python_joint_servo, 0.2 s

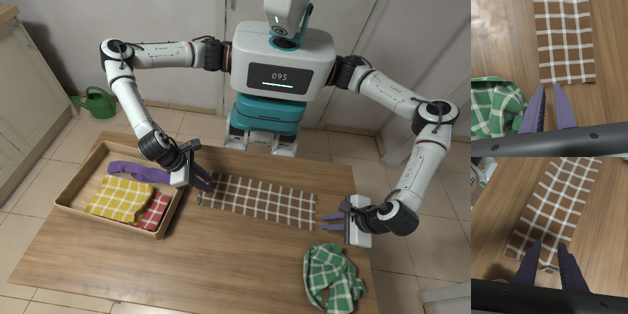R joints 112 52 -122 98 -47 65 -72, 438 -180 97, -15 48 -86, 98 21 -5, 30. L joints 104 34 -119 69 -50 83 -65, 506 209 80, -27 -26 -93, -96 4 27, 16. Torso joints 305. Base. Camera 829 -77 800, -59 -3 -80, -14 99 6
right.servo_j([1.960, 0.916, -2.134, 1.711, -0.828, 1.132, -1.256])
right.gripper.move(0.030)
left.servo_j([1.822, 0.602, -2.070, 1.202, -0.871, 1.448, -1.135])
left.gripper.move(0.016)
torso.move(0.305)
base.move(0.000, 0.000, 0.000)

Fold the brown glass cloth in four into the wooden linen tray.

right.servo_j([1.980, 0.849, -2.126, 1.725, -0.855, 1.144, -1.290])
left.servo_j([1.835, 0.647, -2.055, 1.238, -0.867, 1.426, -1.144])
